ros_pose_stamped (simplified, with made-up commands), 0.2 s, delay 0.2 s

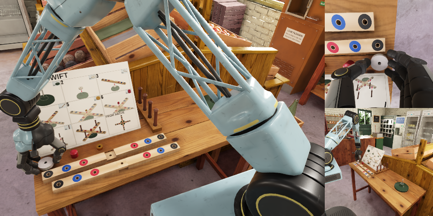R 560 490 38, 0 0 -100, 0 100 0, 46, tips 0 -34 175, 30 30 178, 0 35 178, -30 29 177. Base. Camera -56 326 705, 72 -33 -62, -37 -93 6
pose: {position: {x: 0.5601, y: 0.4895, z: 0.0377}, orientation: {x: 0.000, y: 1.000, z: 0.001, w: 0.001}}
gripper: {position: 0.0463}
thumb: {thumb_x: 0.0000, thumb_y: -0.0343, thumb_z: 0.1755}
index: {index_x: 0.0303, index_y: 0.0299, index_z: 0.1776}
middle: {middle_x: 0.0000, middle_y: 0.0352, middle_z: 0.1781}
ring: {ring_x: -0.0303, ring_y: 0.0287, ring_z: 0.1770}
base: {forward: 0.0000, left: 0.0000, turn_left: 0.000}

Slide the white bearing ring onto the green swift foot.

pose: {position: {x: 0.5615, y: 0.4825, z: 0.1215}, orientation: {x: 0.001, y: 1.000, z: 0.000, w: 0.001}}
gripper: {position: 0.0313}
thumb: {thumb_x: 0.0000, thumb_y: -0.0293, thumb_z: 0.1745}
index: {index_x: 0.0303, index_y: 0.0303, index_z: 0.1773}
middle: {middle_x: 0.0000, middle_y: 0.0279, middle_z: 0.1768}
base: {forward: -0.0001, left: 0.0000, turn_left: 0.000}
